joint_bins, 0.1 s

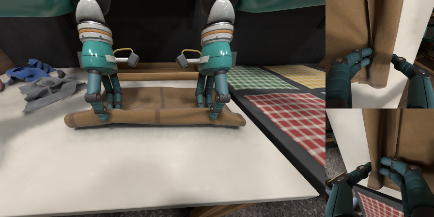R joints 77 45 -70 91 99 -96 62, 389 -129 34, -42 0 -91, 91 0 -42, 11, tips 0 -21 144, 12 10 144, -12 6 144. L joints 73 40 -62 88 94 -102 62, 399 118 35, -42 -1 -91, -91 0 42, 36, tips 0 27 145, 12 -24 146, -12 -28 146. Torso joints 471. Base. Head -3 40. Camera 192 -4 212, 77 -4 -64, -5 -100 0

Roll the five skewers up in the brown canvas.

128 124 128 117 135 122 122 0 128 129 128 128 128 128 128 127 128 132 126 122 119 139 127 122 26 128 128 128 128 128 128 128 128 128 128 128 128 128 128 128
